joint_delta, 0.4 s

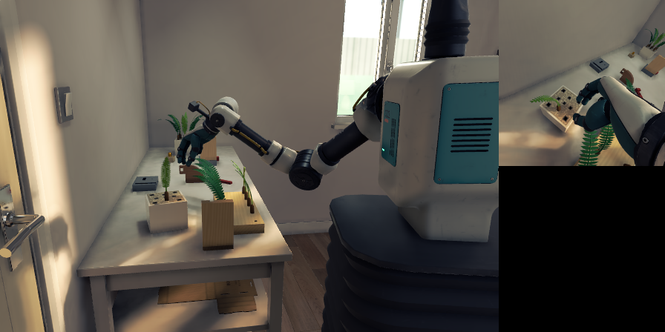R joints 34 33 94 20 -84 53, 589 -446 990, 29 26 -92, 69 -72 1, 25, tips 15 27 124, 24 67 125, 7 67 125, -10 40 66, -21 39 60. Torso joints 330. Base. Camera 282 627 1269, 8 -96 -26, -100 -9 1

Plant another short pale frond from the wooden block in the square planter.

R416459647332417691501t500500500i500500500m500500500r500500500l501500499 B500500500
